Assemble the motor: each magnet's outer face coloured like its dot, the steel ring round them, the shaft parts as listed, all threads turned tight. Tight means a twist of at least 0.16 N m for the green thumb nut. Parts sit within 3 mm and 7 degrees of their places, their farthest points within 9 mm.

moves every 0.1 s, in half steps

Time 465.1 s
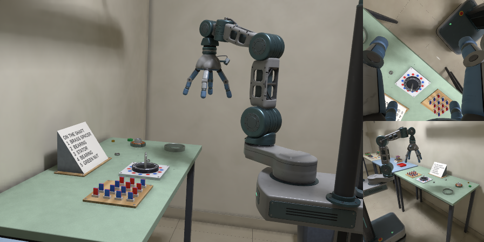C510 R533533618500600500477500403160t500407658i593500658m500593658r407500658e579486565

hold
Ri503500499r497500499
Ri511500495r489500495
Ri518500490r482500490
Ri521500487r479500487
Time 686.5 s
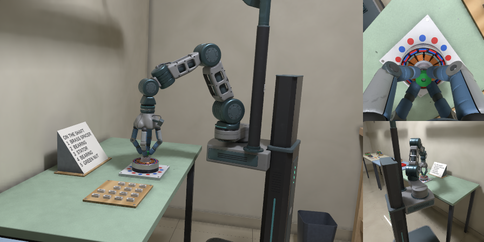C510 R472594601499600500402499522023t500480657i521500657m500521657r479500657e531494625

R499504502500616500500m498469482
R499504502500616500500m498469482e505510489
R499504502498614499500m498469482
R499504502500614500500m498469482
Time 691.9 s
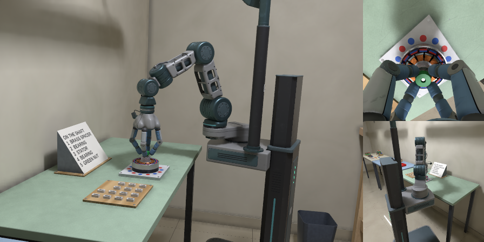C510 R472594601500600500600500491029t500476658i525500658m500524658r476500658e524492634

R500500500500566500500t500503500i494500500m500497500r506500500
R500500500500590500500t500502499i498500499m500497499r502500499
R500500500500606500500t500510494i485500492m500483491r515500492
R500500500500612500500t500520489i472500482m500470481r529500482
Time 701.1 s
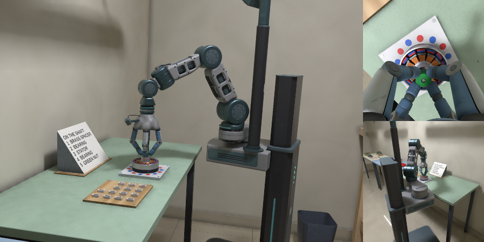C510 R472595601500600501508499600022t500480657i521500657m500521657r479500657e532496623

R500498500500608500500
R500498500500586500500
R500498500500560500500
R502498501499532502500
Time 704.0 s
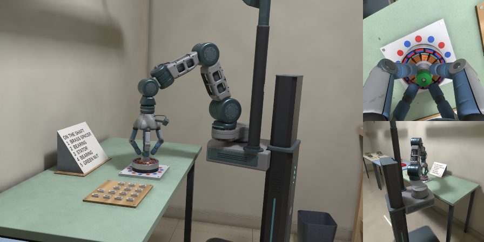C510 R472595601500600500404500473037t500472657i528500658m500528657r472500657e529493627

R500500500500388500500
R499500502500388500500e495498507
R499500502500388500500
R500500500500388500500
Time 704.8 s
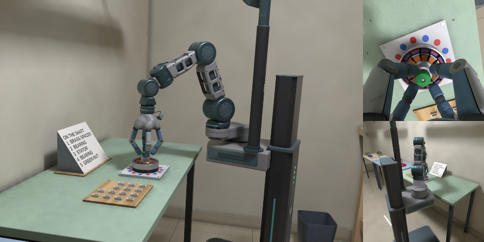C510 R472595601500600500532500405037t500472657i528500658m500528657r472500657e526492632

R499500502500388500500
R500500500500386500500
R500500500500386500500
R500500500500392500500
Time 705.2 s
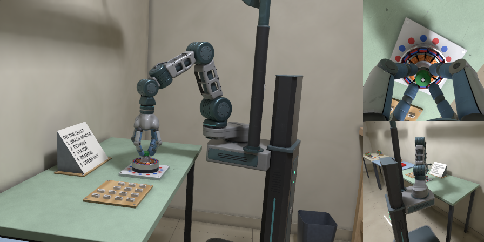C510 R472595601501600500591500459037t500472657i528500658m500528657r472500657e524492634

R500500500500414500500
R499498502500440500500
R499498502500470500500
R500500500500490500500
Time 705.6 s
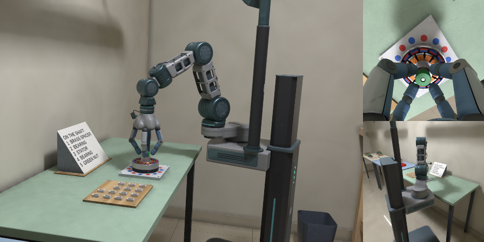C510 R472595601501600501600499495037t500472657i528500658m500528657r472500657e523492636

hold
R500500500
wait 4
R500502500
hold
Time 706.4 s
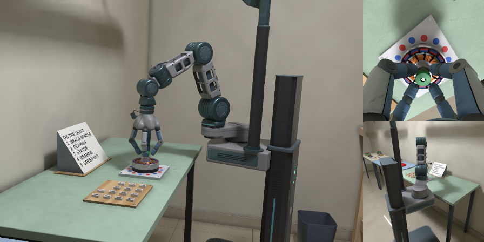C510 R472595601501600500600499495037t500472657i528500658m500528657r472500657e523492636

hold
hold
R500498500500506500500t500505500i494500499m500496500r504500500e505498493
R500498500500514500500
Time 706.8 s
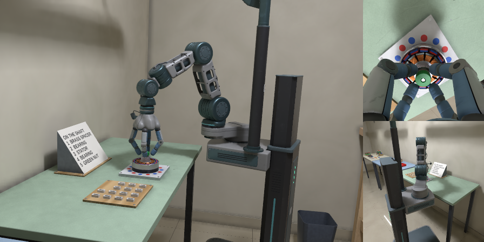C510 R472595601501600500600499495036t500473657i528500658m500528657r473500657e523492635

R500500500500532500500t500505500i494500500m500496500
R499500502500552500500i496500500m500496500r504500500
R500500500500578500500t500500499i501500500m500496500
R503500499500598500500t500505498i493500497m500493497r506500497
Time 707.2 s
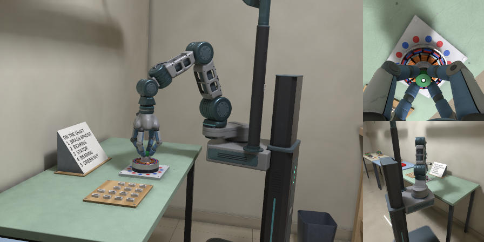C510 R472595601501600500591499458028t500477658i523500658m500524658r476500658e524492634

R500500500500608500500t500515493i478500489m500480490r520500490
R500500500500612500500t500524488i466500479m500469481r531500481
R500500500500612500500t500525486i464500476m500466478r534500478e513502484
R500498500500612500500t500524486
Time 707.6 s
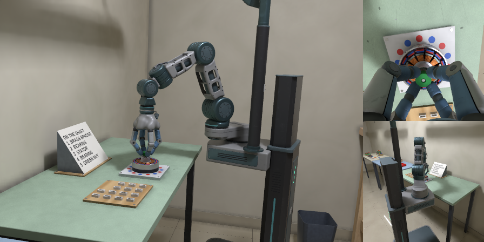C510 R472595601501600499534499406023t500480657i521500657m500521657r479500656e526492631

R500498500500612500500
R500498500500612500500m500467478
R500498500500612500500
R500498500500612500500
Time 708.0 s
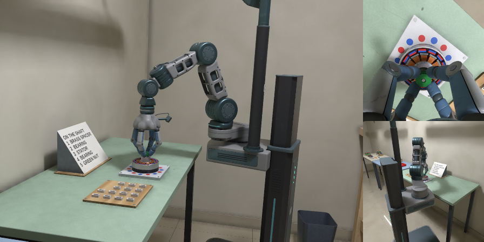C510 R472595601500600499455499411022t500480657i520500657m500521657r479500656e527493629

R500498500500612500500
R500498500500612500500
R500498500500612500500
R500498500500612500500e511506485
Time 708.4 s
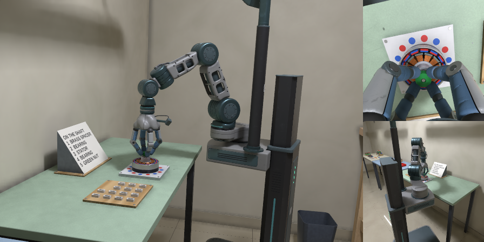C510 R472595601500600500404500471022t500480657i520500657m500521657r479500656e529493627

R500498500500610500500
R500498500500610500500
R500498500500612500500
R500498500500612500500
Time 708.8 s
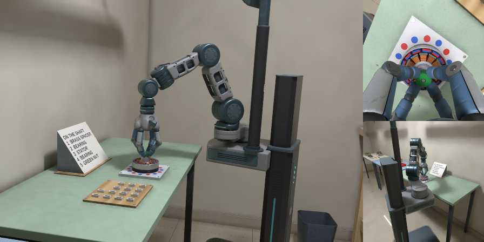C510 R472595601500600500413500549022t500480657i520500657m500521657r479500656e530494625

R500498500500612500500
R502498501500612500500
R502498501500612500500
R502498501500612500500
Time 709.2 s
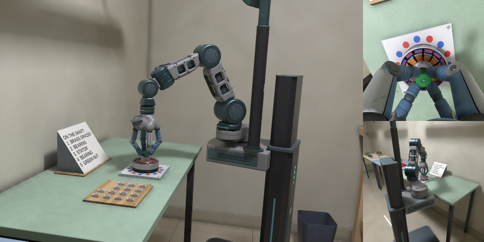C510 R472595601500600500465500594022t500480657i520500657m500521657r479500656e531495624

R502498501500612500500
R502498501500608500500
R502498501500586500500e506508492
R502498501500560500500
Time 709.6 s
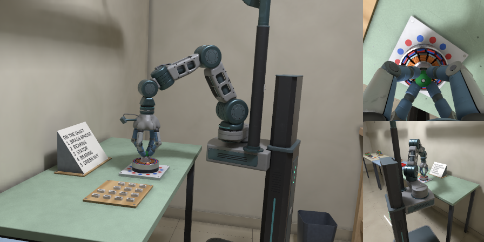C510 R472595601500600500547500588022t500480657i520500657m500521657r479500656e532496623

R502498501500532500500
hold
hold
hold
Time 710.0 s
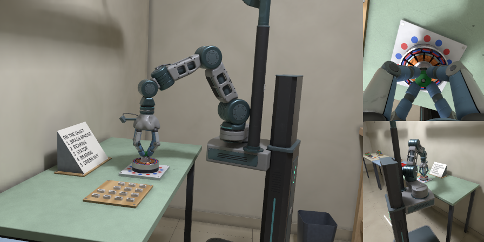C510 R472595601500600500559500581022t500480657i520500657m500521656r479500656e532496623

R502498501500494500500t500512494i481499490m500482490r518499491
R502498501500486500500t500501500i499500500m500499500r499500500
R500498500500468500500t500498500i502500500m500502500r498500500
R500500500500448500500t500496500i504500500m500504500r496500500
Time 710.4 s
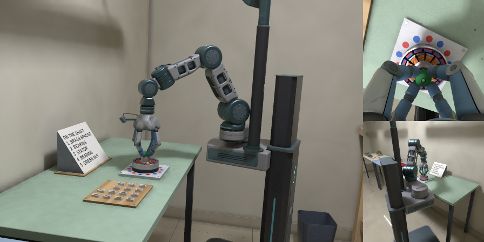C510 R472595601500600500549500587026t500477657i523500658m500523657r477500657e532496623

R500500500500422500500
R500500500500400500500
R500498500500390500500
R500500500500388500500t500498500i502500500m500502500r499500500
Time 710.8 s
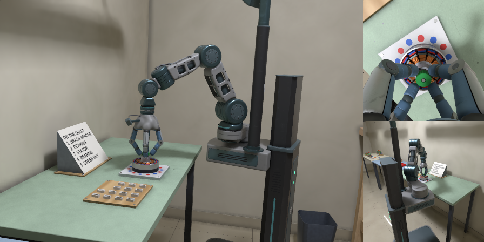C510 R472595601500600501485499599032t500475657i525500657m500525657r474500657e531495624

R499500502500388500500r498500500
R501500503500388500500i502500500e498498504
R500498500500388500500r499500500
R501498498500388500500m500501501r499500501
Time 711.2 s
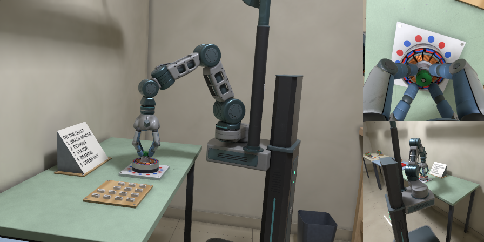C510 R472595601499600500418499557035t500473657i527500657m500527657r473500657e531494625

R499500502500388500500
R499500502500388500500t500499500
R500500500500388500500
R500500500501390498500
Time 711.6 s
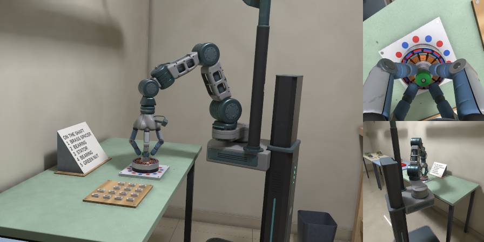C510 R472595601499600500402499480037t500472657i528500657m500528658r472500658e529493627

R500500500501390498500e494500504
R502500501500388500500
R502500501500388500500
R499500502500388500500
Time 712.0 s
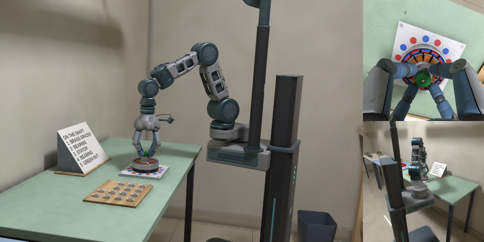C510 R472595601500600500446500416037t500472657i528500657m500528658r472500658e528493629

R497500501500388500500
R501498498500388500500
R500498500500388500500
R500500500500388500500e495498507
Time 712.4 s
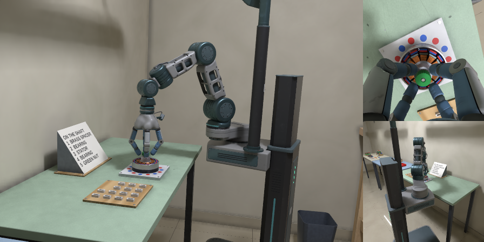C510 R472595601500600500525500403037t500472657i528500657m500528658r472500658e526492631

R500500500500388500500
R503500499500388500500
R501500503500390500500
R499500502500394500500
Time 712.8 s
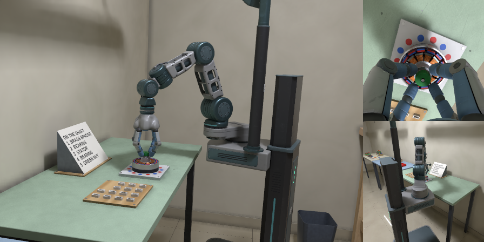C510 R472595601501600500587500451037t500472657i528500657m500528658r472500658e524492633

R500500500500414500500
R500500500500440500500
R500498500500468500500
R500498500
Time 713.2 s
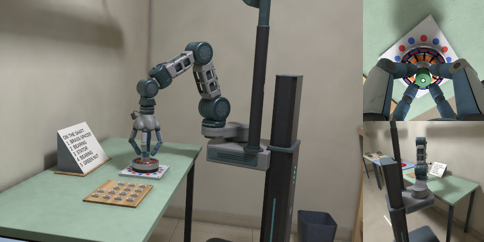C510 R472595601501600501600499495037t500472657i528500657m500528658r472500658e523492635

hold
hold
R500500500498506499500t500504500i495500500m500494500r505500500
R500500500500514500500
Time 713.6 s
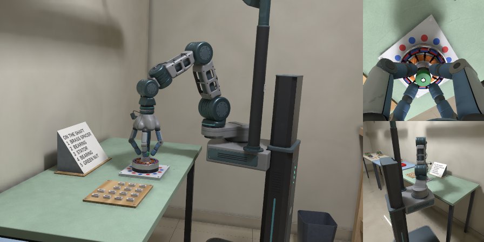C510 R472595601501600500600499495035t500473657i527500657m500527658r473500658e523492635

R499500502500532500500t500504501i495500500m500494500r505500500
R500500500500552500500t500504501i495500500m500494500r505500500e509500489
R500500500500578500500t500505500i499500500m500499500r503500500
R500500500500600500500t500505498i493500497m500492496r508500497
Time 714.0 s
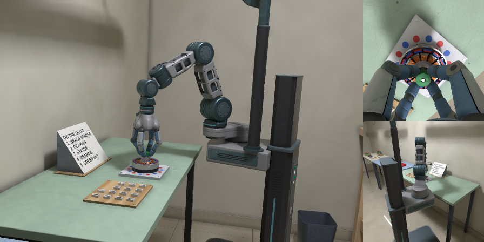C510 R472595601501600500595499467027t500477658i523500658m500522659r477500658e524492633

R500500500500610500500t500514492i479500488m500477487r522500488
R500500500500612500500t500522487i466500479m500465478r534500479
R500500500500612500500t500524485i464500476m500462474r537500475
R500498500500612500500m500463475
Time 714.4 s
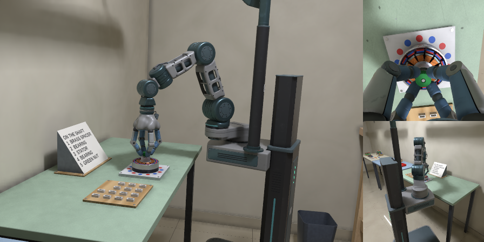C510 R472595601501600499544499410023t500479657i521500657m500521657r479500657e526492632

R500498500500612500500t500523487
R500498500500612500500e511504483
R500498500500612500500
R500498500502614501500
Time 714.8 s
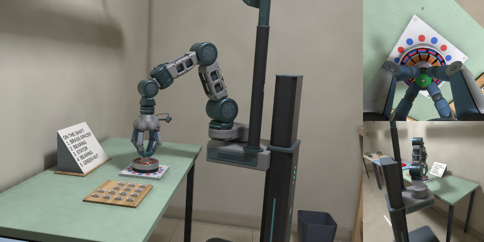C510 R472595601500600499456499410022t500479656i520500657m500521657r479500657e528493629

R500498500501612498500
R500498500500612500500
R500498500500612500500
R502498501500612500500
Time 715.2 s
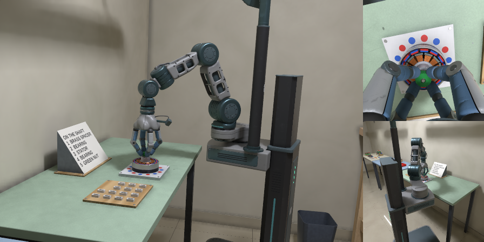C510 R472595601499600500404499471023t500479656i520500657m500521657r479500657e529493627

R502498501500612500500
R502498501500612500500
R502498501500612500500
R502498501498612499500e507508488
